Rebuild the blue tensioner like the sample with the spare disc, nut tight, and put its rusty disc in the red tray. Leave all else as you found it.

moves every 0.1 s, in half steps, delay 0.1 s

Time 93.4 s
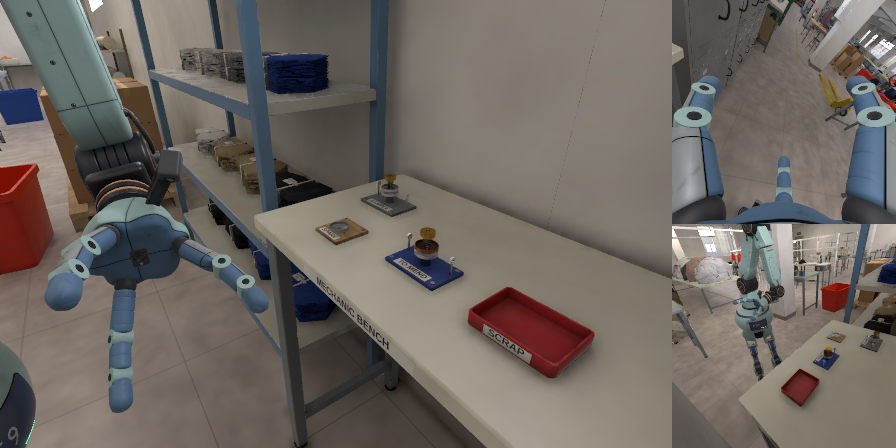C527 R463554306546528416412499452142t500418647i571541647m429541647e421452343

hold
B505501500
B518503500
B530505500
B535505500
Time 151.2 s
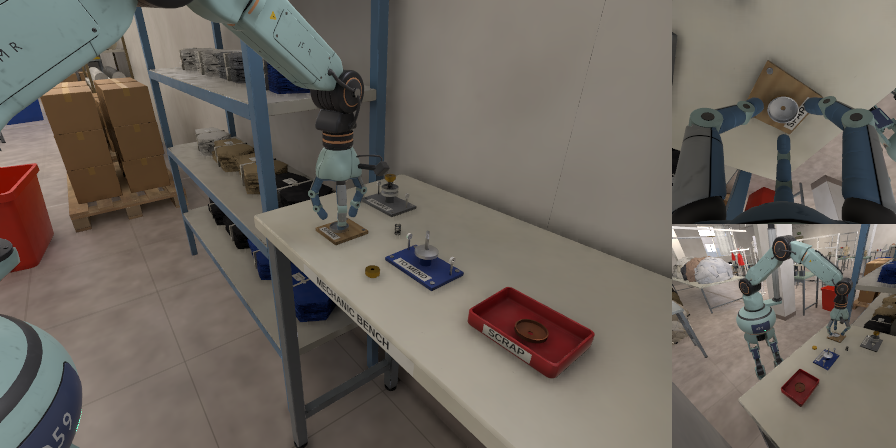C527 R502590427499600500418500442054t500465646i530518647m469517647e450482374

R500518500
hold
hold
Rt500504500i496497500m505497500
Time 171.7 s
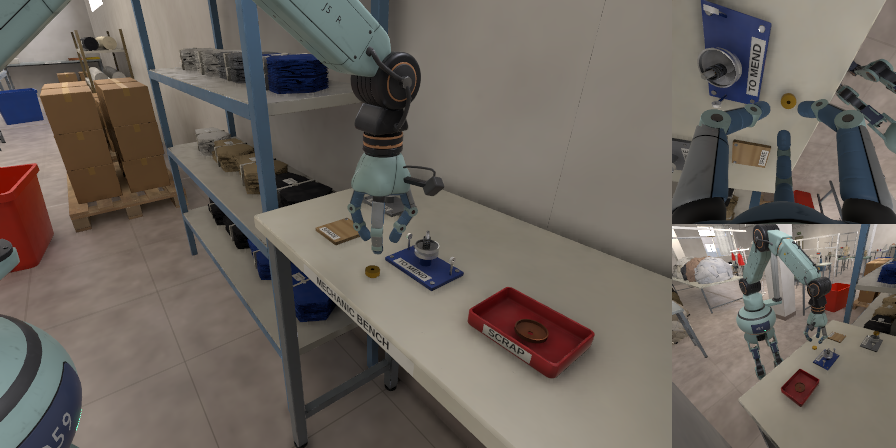C527 R517582387500600500405500470037t500473646i523513646m477513646e454470352

hold
hold
hold
R500522500
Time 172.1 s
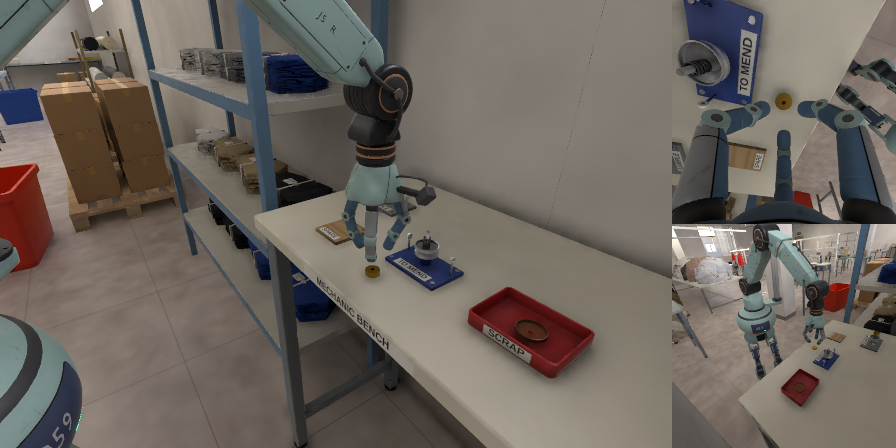C527 R516584387500600500405500469037t500473646i523513646m477513646e454470352

R500542500
R500548500
R500542500
R500530500
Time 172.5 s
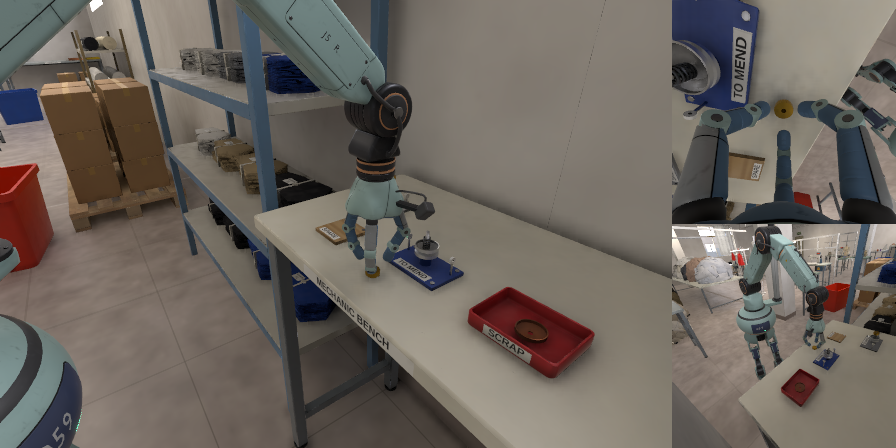C527 R516591387500600500405500469037t500473646i523513646m477513646e457473354

R500516500
R500506500
hold
Rt500504500i496498500m504498500
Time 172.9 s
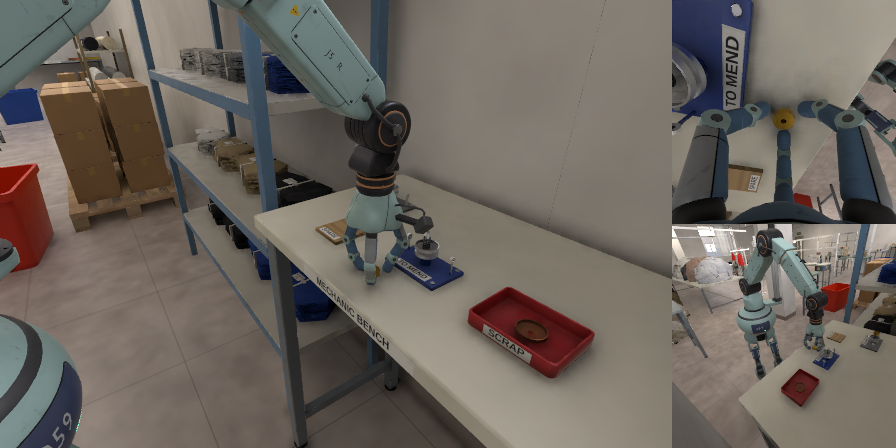C527 R516595386500600500405500469037t500473646i523513646m477513646e458476355

hold
Rt500504500i496498500m504498500
Rt500504500i496498500m504498500
Rt500504500i496498500m504498500
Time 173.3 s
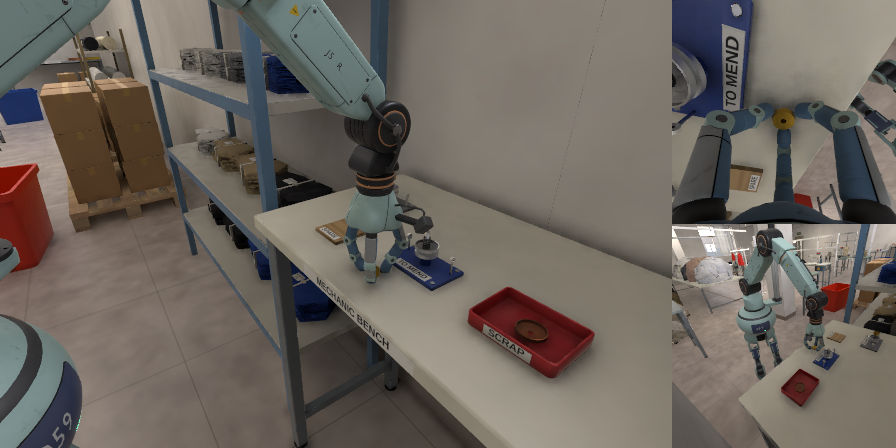C527 R516595387500600500405500469029t500478646i519511646m481511646e458476355

Rt500504500i496498500m504498500
Rt500504500i496497500m504498500
Rt500501500i499499500m501499500
Rt500506497i492495496m508495496
Rt500512494i485491491m515491491
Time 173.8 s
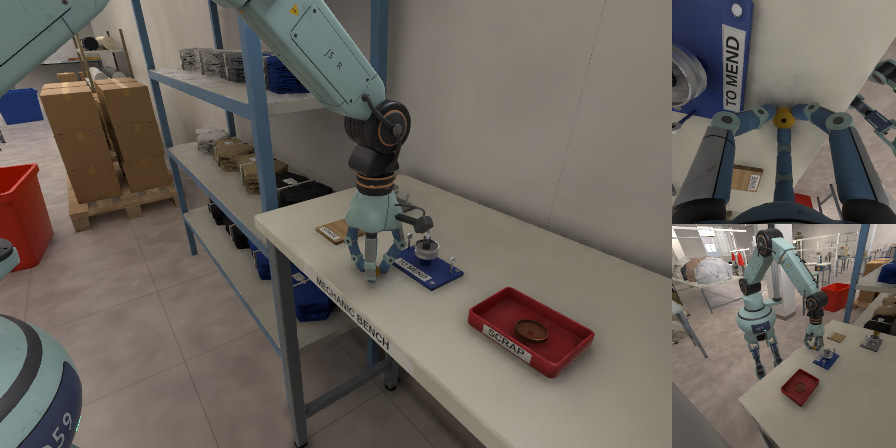C527 R516595387500600500405500469022t500481647i516510647m483510647e458476355

Rt500515492i482489488m519489488
Rt500514493i482490489m518489489
Ri483490490
hold
hold
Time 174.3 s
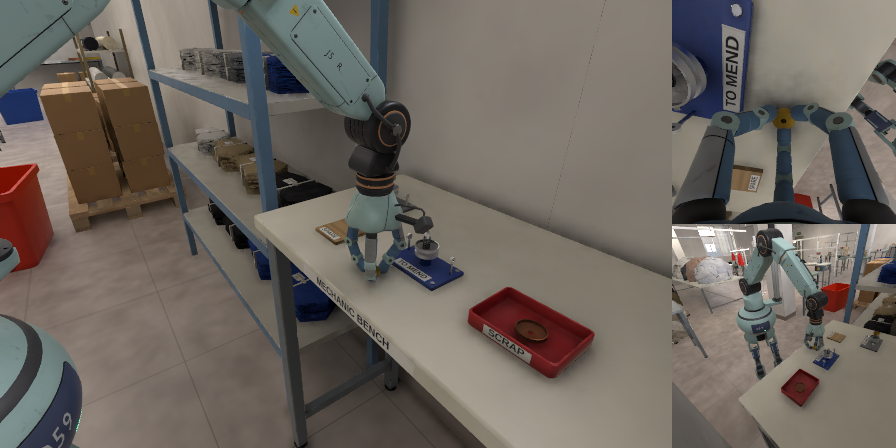C527 R516595387500600500405500469019t500482646i515509646m484509646e458476355

R500480500
R502458500
R508436502
R516422503500502500500
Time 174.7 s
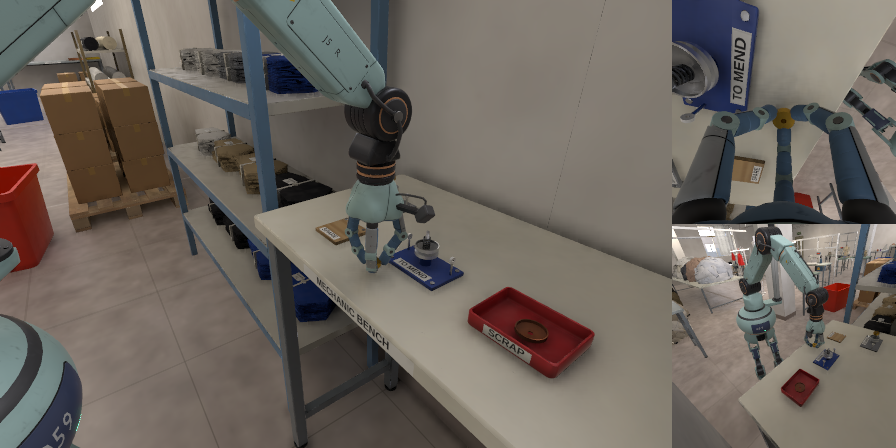C527 R516589387500600500405500469019t500482646i515509646m484509646e457473354

R534422508
R551432512500504502500
R567450515
R579470518500504500500
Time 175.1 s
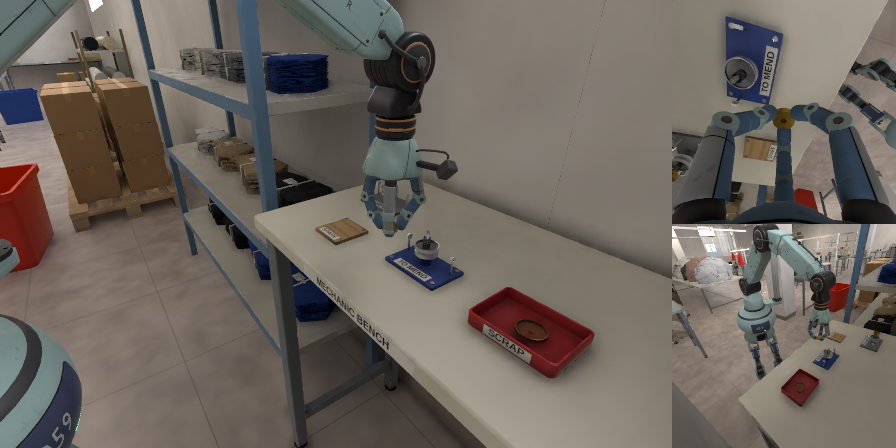C527 R525573389500600500404500472019t500482646i515509646m484509646e455471352

R575506518500504500500
R563532515500506500500
R538530510
hold
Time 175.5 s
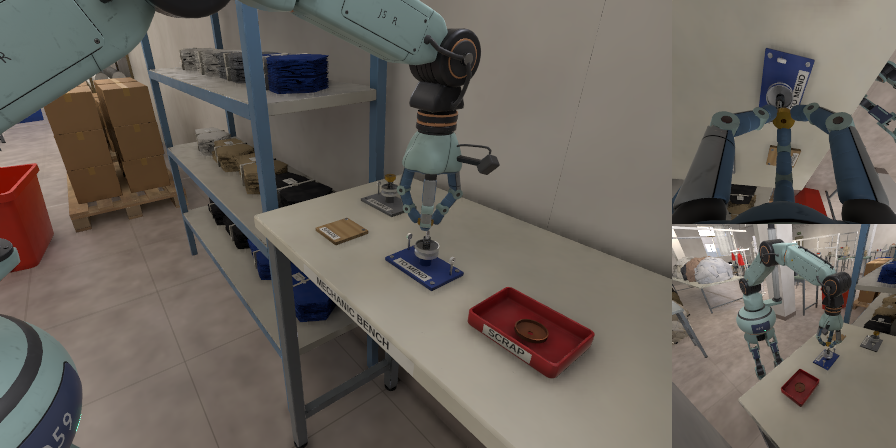C527 R540575392499600500403499475019t500482646i515509646m484509646e464485356

hold
hold
hold
hold
